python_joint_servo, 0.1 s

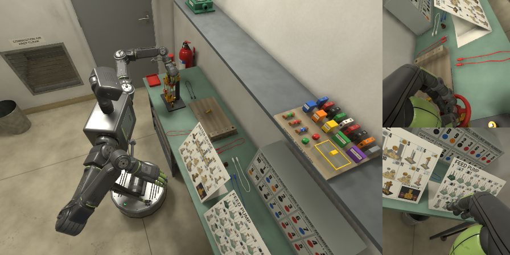R joints 32 95 13 137 -80 91 -132, 303 -314 1206, 0 0 -100, 100 1 0, 96, tips 15 -12 123, 21 106 124, 4 106 125, -13 107 122, -28 104 102. L joints 73 112 -65 104 128 -76 -55, 288 486 1113, 0 0 -100, -69 73 0, 8, tips 17 -34 124, 24 -57 125, 6 -57 124, -10 -42 56, -22 -42 51. Torso joints 469. Base. Camera 469 -683 2114, 0 60 -80, 100 6 4
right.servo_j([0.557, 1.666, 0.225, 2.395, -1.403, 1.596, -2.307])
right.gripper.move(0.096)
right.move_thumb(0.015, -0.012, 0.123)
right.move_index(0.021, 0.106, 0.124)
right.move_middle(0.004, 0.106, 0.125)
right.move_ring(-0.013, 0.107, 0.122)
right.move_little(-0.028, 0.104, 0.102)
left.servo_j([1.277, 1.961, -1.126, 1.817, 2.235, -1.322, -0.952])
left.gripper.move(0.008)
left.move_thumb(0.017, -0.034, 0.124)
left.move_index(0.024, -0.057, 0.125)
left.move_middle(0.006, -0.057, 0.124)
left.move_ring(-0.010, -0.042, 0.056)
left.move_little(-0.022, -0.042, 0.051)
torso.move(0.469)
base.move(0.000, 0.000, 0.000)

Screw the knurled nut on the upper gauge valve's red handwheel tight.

right.servo_j([0.556, 1.667, 0.225, 2.395, -1.403, 1.595, -2.307])
left.servo_j([1.276, 1.958, -1.125, 1.813, 2.237, -1.326, -0.953])
left.gripper.move(0.000)
left.move_thumb(0.014, -0.047, 0.120)
left.move_index(0.023, -0.050, 0.123)
left.move_middle(0.005, -0.053, 0.123)
left.move_ring(-0.011, -0.043, 0.056)
